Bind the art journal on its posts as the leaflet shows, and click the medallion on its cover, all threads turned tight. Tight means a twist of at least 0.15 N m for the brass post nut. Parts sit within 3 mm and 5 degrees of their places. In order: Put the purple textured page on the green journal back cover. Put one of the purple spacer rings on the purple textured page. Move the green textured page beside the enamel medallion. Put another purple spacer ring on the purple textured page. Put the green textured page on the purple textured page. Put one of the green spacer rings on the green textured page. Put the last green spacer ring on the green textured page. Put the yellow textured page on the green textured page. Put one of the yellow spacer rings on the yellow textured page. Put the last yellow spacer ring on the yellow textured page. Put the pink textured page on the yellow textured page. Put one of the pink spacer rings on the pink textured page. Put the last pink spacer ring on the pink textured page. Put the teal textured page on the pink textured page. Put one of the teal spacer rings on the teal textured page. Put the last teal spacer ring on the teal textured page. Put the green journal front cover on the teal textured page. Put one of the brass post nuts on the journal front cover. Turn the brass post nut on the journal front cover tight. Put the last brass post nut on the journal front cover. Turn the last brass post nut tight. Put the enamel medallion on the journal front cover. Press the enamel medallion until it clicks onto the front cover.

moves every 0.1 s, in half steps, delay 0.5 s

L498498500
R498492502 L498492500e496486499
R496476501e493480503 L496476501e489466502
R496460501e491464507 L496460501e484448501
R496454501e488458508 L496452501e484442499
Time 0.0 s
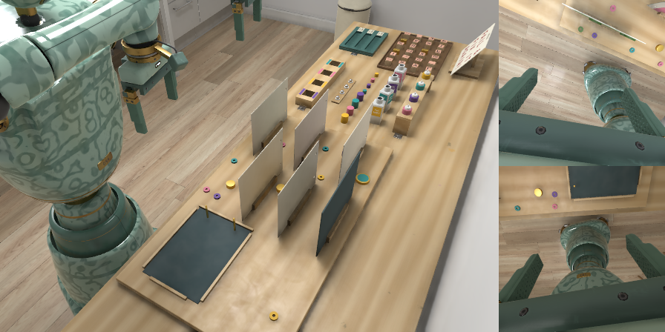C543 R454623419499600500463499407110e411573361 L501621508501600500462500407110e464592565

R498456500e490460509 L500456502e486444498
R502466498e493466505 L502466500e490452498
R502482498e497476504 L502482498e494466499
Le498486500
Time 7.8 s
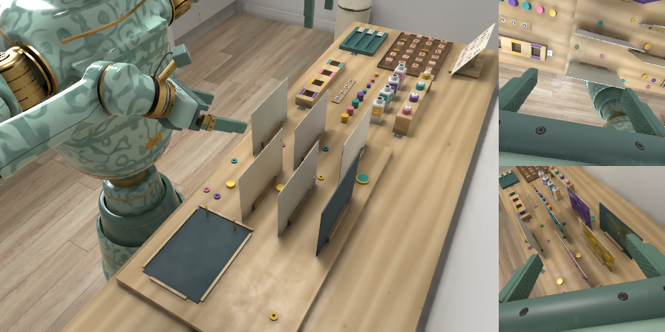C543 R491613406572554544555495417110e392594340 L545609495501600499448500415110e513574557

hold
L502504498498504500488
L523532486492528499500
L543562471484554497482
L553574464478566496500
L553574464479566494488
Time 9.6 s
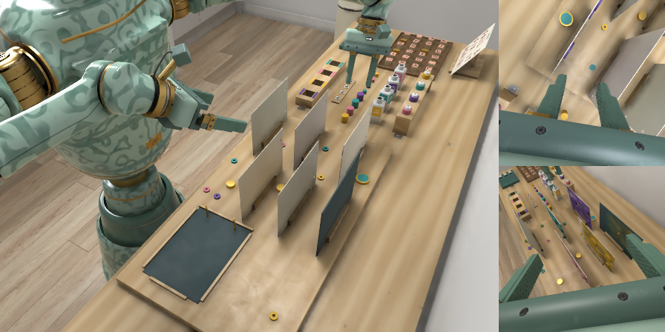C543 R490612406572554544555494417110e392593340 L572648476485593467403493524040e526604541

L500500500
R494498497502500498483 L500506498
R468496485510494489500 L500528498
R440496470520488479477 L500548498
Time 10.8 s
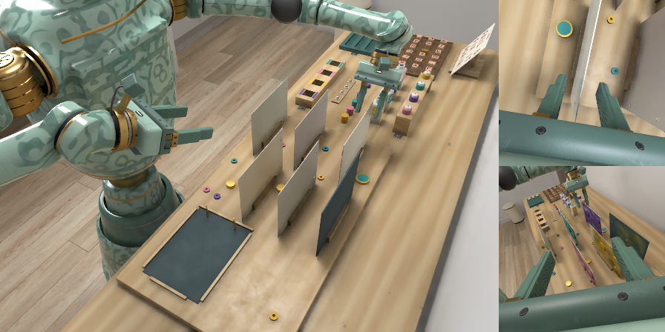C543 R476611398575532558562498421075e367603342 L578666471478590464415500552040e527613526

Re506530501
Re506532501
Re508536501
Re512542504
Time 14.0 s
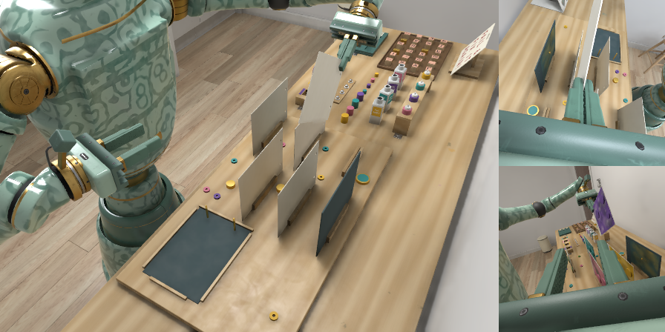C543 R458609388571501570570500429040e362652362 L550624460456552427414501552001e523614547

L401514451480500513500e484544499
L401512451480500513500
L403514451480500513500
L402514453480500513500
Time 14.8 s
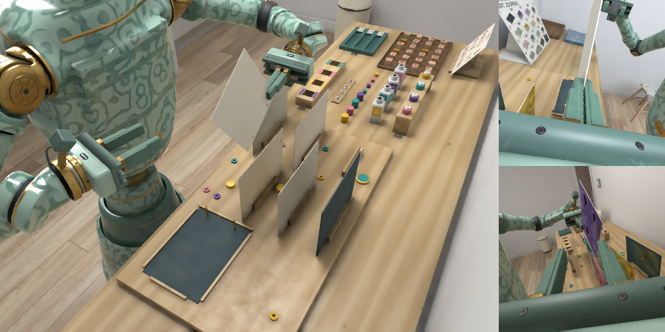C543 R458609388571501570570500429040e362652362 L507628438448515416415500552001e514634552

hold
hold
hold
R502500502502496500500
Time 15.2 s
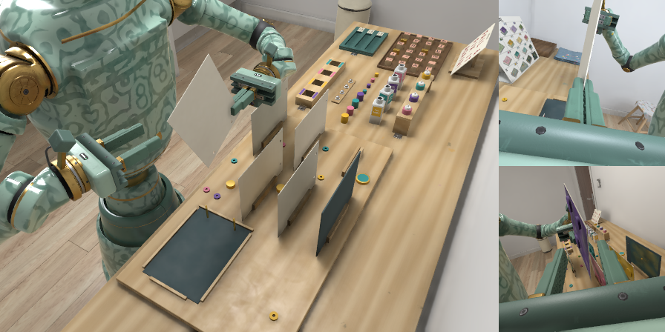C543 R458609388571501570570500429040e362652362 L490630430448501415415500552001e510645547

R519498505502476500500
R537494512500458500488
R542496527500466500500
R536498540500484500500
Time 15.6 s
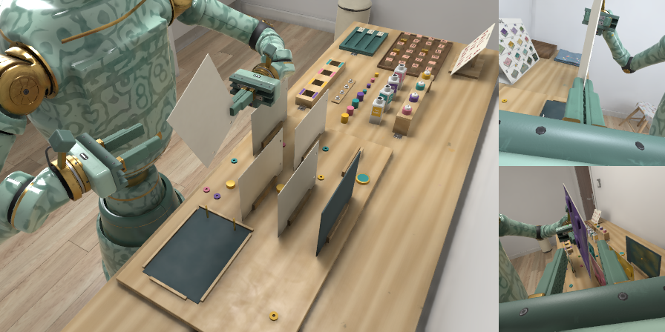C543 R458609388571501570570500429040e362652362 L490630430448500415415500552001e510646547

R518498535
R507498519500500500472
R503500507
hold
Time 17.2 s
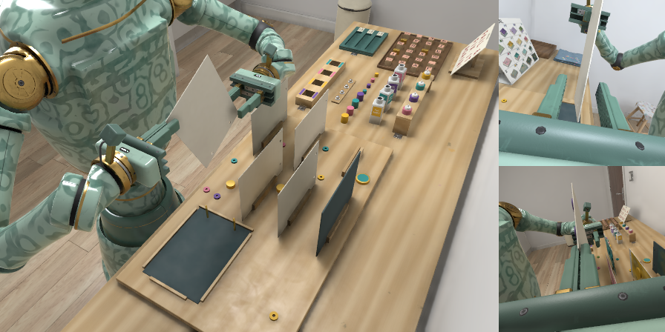C543 R467610395554498584584503446000e379650356 L491630431447501415415500553040e510646547

R454576470547530522500 L485536471548500469500
R455576468547530524500 L483538467548500469500
R455578466545530524500 L485542459548500469500
R459580469545530522500e466498596 L485542455550500470500
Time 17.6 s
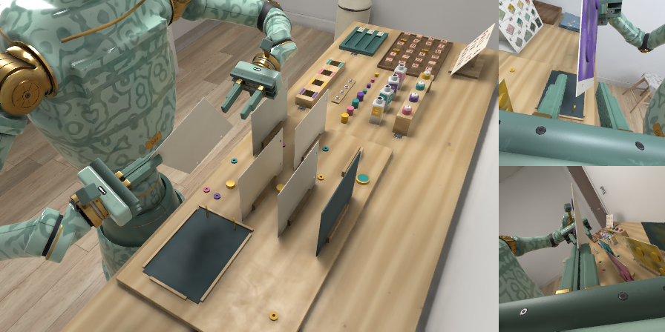C543 R458626388573484567567536436000e357659373 L491636433451532419415500552040e516632551

R466580472545530522500e483504592 L484542453550498470500
R475582478545530524500e486498575 L482542450547498471500
R487586482545530524500 L483542446545500471500
R494588487545530524500 L483542446546500469500
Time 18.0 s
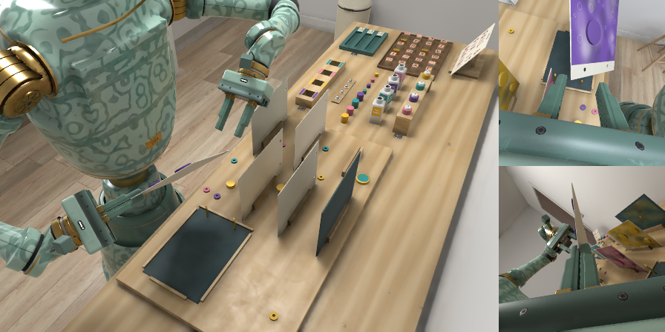C543 R448643380589479541543569441000e340661395 L488644426462569438415500553040e525619533

R500588490545530524500 L482540448548500469500
R501582492541528521500 L482538448547500471500
R501550496524516512500 L482536448545502471500
L482534452541502472500
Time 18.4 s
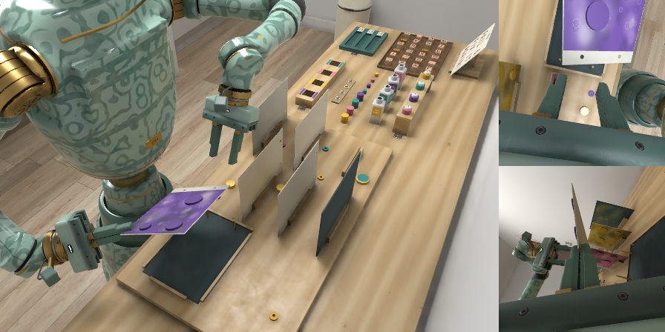C543 R442661374598487512517591463000e334660414 L485654415480593469415499552040e526606503

R498500500 L485520469525500484500
R498498500500500500500 L491506490509500495500
hold
hold
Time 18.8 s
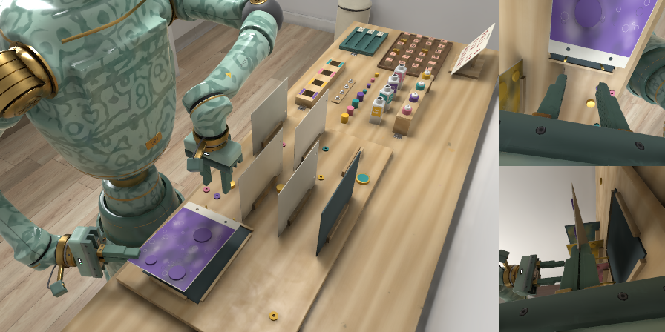C543 R442680372599502489497600492000e333660422 L482664403503600505415500552040e509597471

hold
hold
hold
R502498500
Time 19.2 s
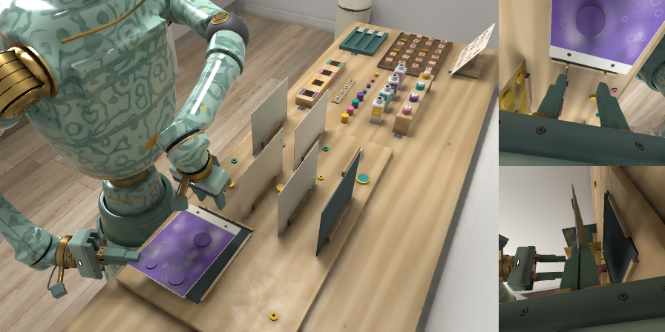C543 R442680371599503489496600493000e333659422 L480667398513597521415500552040e491599455

L498500500
hold
hold
hold
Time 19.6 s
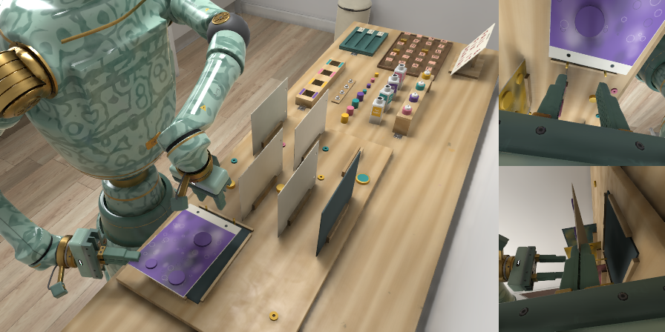C543 R442680371599503489496600493000e333659422 L480667398513597521415500552040e491599455

R508498513
R516496525
R517498529500498500500 L500498502
R516502527
R510504516
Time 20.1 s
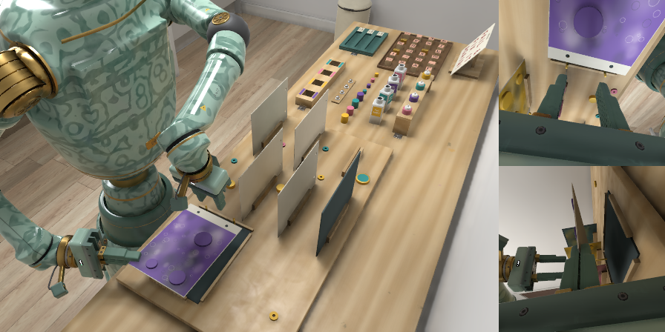C543 R442680371599503489496600493000e333659422 L480667398513597521415500552040e491599455

R503506507
R500508502
R500510500
R500510500
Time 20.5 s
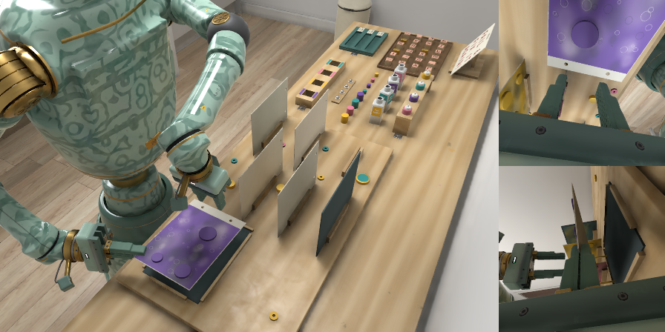C543 R445680376599504489496600493000e333660423 L480667398513597521415500552040e491599455

R500508502
R500504502
hold
hold
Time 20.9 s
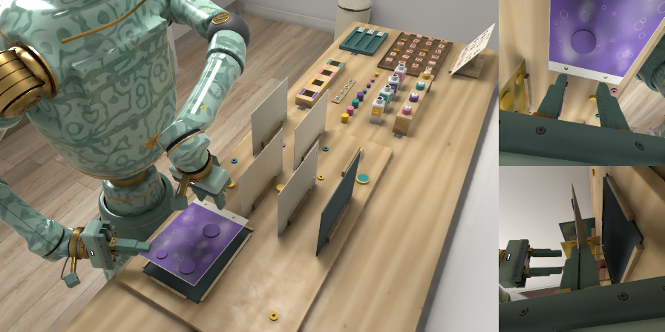C543 R446682378599504489496600493000e335661425 L480667398513597521415500552040e491599455

R500504500502500502500 L497508542498472500497
R500508500503502507500 L496518585498444500500
R500508500505502509500 L496528599498434502500
R500508500505500507500e484488473 L494538596500432502496
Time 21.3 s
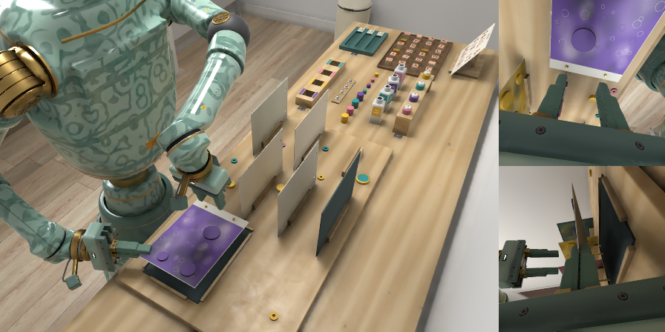C543 R446684378599504489496600493000e336661426 L480667398513597521415500552040e491599455

R498510498505500507500e486488473 L493548590500432502500
R500510500505500507500 L494558582500430502500
R500508500505502509500 L495570566498428500500
R500508500505502507515 L494576546498434500500
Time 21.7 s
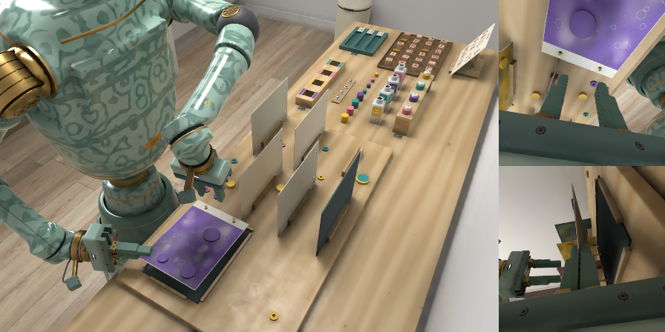C543 R446685377599506489493600495000e335661424 L479669406509597522406501534037e498597460

L496548524500460500500
R500500500500500502500
L500500500
hold
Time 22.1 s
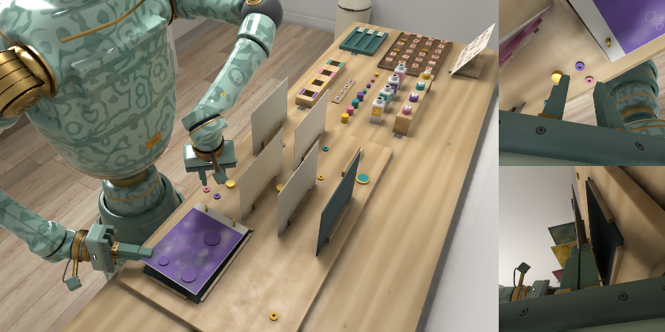C543 R446687377599512489488599498000e332659419 L478680426497598521402500482033e510596472

hold
R500500500500500500515
hold
R496498499
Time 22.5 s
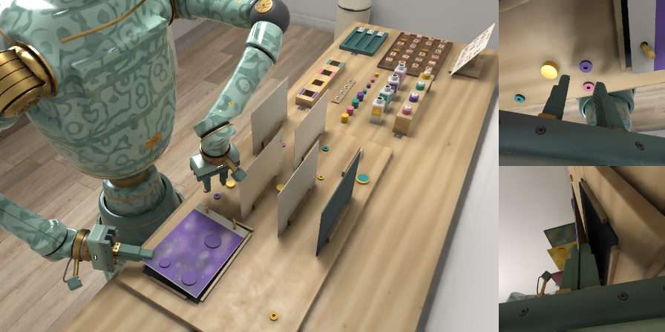C543 R447688378598516489484599500000e331657415 L477690432491598518412500452033e514600476

R487498492
R476500484
R471500479
R469498479500500500503
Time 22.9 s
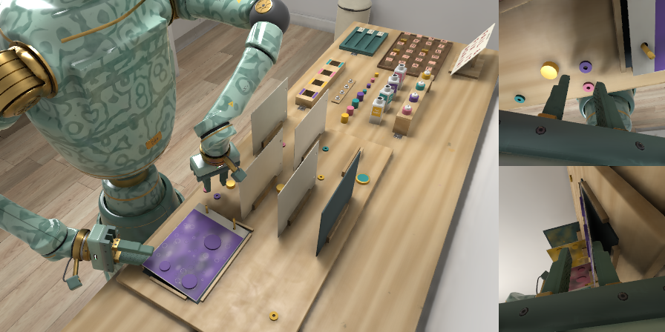C543 R447688377598516489484599501030e331657415 L477691432491598518412500452033e513600476

R462492484
R451484490500500500507
R437472502
R432466509
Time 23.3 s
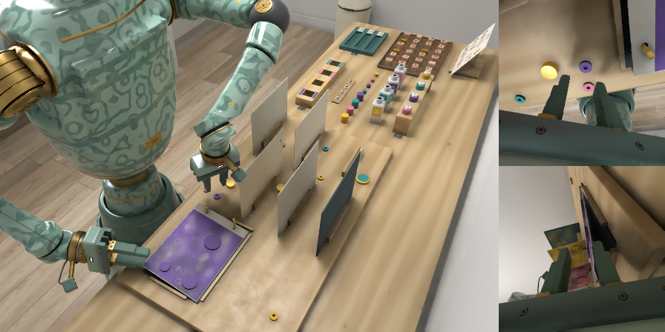C543 R444688376598516489484599501030e330656416 L477690432491598518412500453033e513600476

R456476507
hold
L500500500
hold
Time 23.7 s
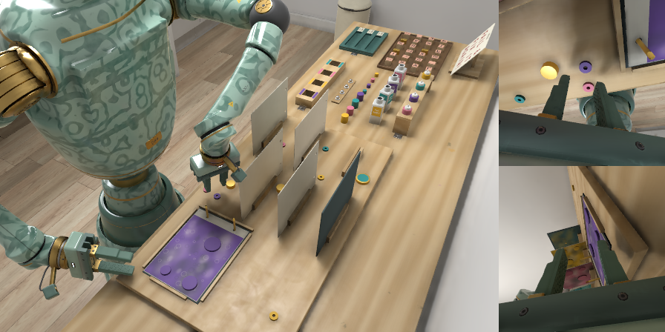C543 R433685372598516489484599501040e324650421 L477690432491598518412500453033e513600476

hold
hold
R500500502
L502498500
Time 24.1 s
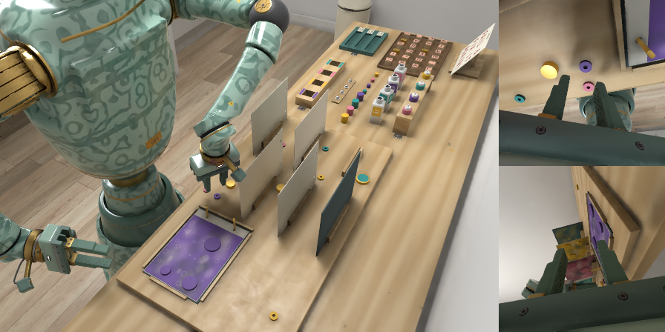C543 R426682373598516489483599500040e322646425 L477690432491598518412500453033e513600476

R500500502
hold
hold
L501528496
L499552492
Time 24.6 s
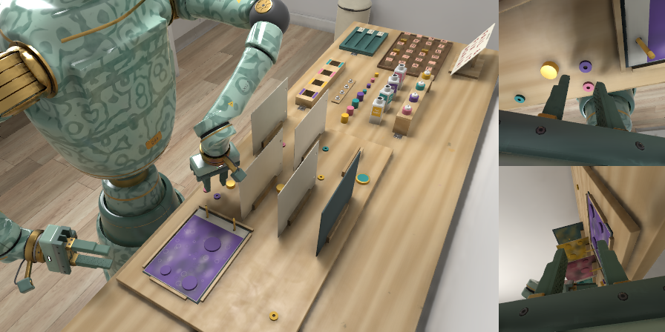C543 R426682373598516489484599500040e322646425 L477690432491598518412500453033e513600476

L499542494
L500518498
hold
L500504502500498500500
L500504502500498500481
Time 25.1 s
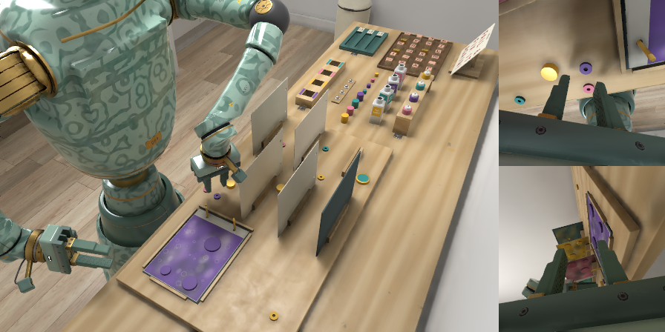C543 R426682373598516489484599500040e322646425 L477693432491598518412500453033e513602475

hold
hold
hold
hold
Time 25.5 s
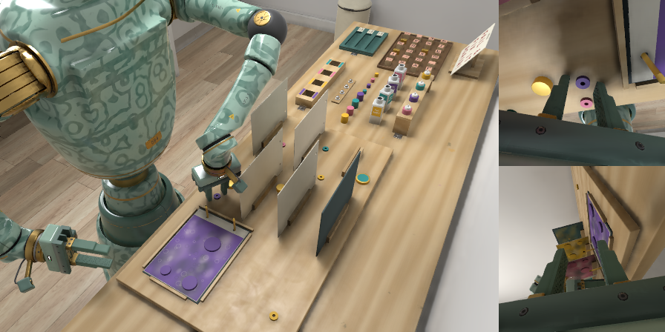C543 R426682373598516489484599500040e322646425 L477698431490598518412500453033e512606474

L500504502500500500496
hold
hold
L501458494
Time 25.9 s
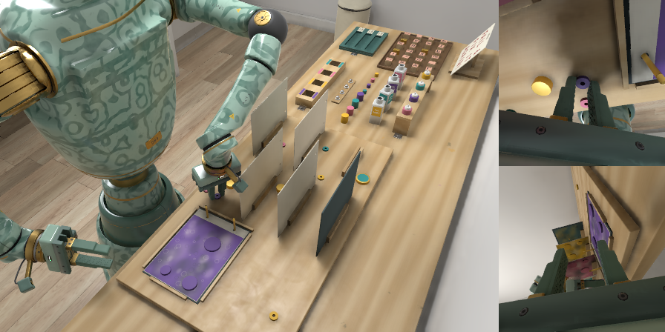C543 R426682373598516489484599500040e322646425 L477698431490598518412500452017e512606475

L504412488
L507392483
L508394479
L511396471502502500500
L515402460502506500500
L520420440500514500500
L527444423500520500500
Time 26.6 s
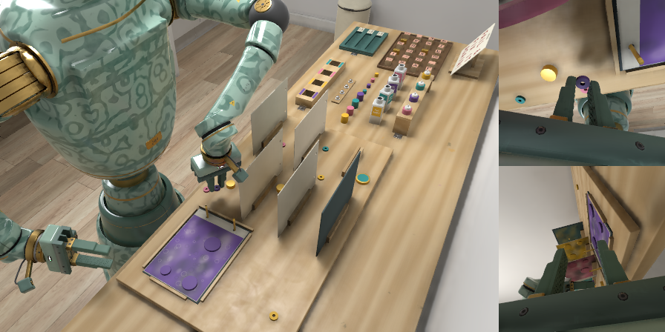C543 R426682373598516489484599500040e322646425 L478686429490598518412500452017e513600475

L533480410500528500500
L533516408498536500500e452568437
L526556431498538500500e460598449
L517588460498538500500e465600464
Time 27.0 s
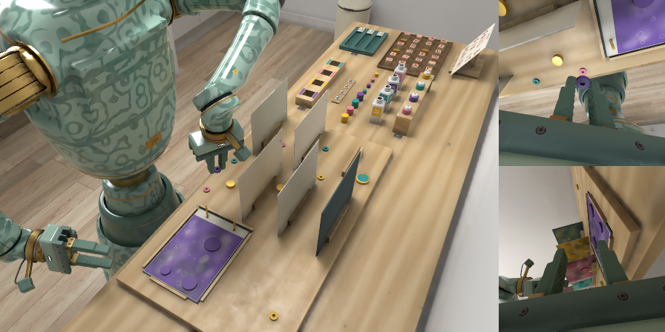C543 R426682373598516489484599500040e322646425 L481664421491598518411500455017e511586475

L509602481498536498500
L503600494498532498500
L500564500498520498500
L500522500
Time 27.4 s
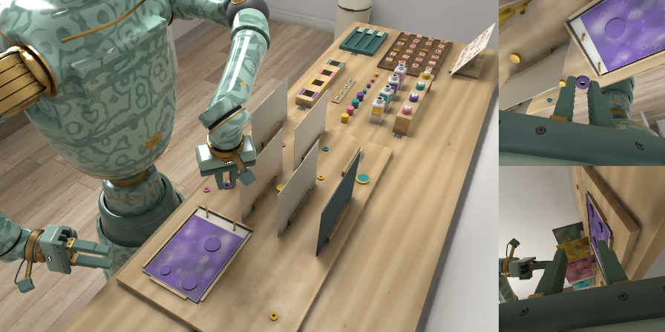C543 R426682373598516489484599501040e322646425 L488662403494598521403499477017e502593463

hold
hold
L499504516
L501508529
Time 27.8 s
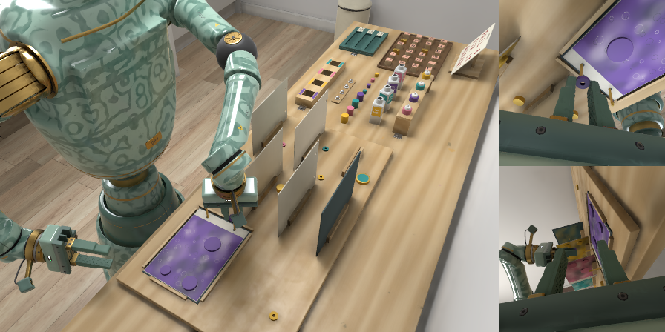C543 R426682373598516489484599500040e322646425 L490683399500598522400499501017e495612458

L502508523
L501506508
L498508500
L498510500
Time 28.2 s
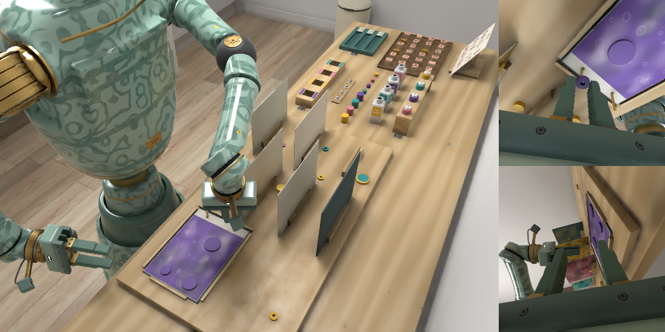C543 R426682373598516489484599501040e322646425 L490684400501598521400500503017e496613459

L500510502
L502508500
L500504500
hold
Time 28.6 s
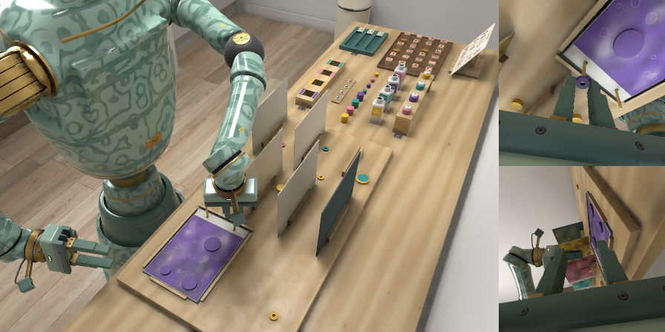C543 R426682373598516489484599500040e322646425 L490686403501598521400500502017e499613461

hold
hold
L500516500
L500532500
